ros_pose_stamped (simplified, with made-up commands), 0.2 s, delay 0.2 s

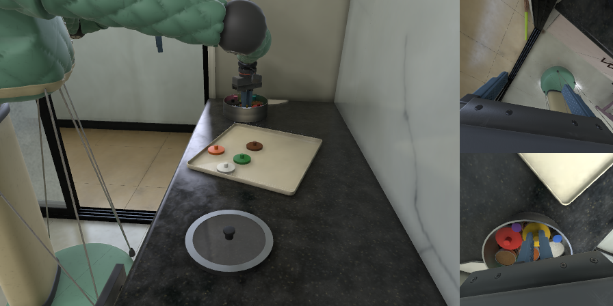R 761 122 60, 0 0 -100, -96 -29 0, 12. L 456 452 242, 0 0 -100, 0 -100 0, 110. Base. Camera 393 -1066 515, 22 85 -47, 97 -24 0
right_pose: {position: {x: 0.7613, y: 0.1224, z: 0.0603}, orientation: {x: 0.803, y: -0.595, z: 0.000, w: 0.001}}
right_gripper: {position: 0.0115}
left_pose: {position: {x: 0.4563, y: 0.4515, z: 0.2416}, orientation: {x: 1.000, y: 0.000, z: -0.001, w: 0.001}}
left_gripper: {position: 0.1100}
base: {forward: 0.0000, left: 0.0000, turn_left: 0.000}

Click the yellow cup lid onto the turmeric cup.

right_pose: {position: {x: 0.7595, y: 0.1214, z: 0.0379}, orientation: {x: 0.803, y: -0.595, z: 0.001, w: 0.000}}
right_gripper: {position: 0.0073}
left_pose: {position: {x: 0.4547, y: 0.4511, z: 0.2425}, orientation: {x: 1.000, y: 0.000, z: -0.001, w: 0.001}}
base: {forward: 0.0000, left: -0.0001, turn_left: 0.000}
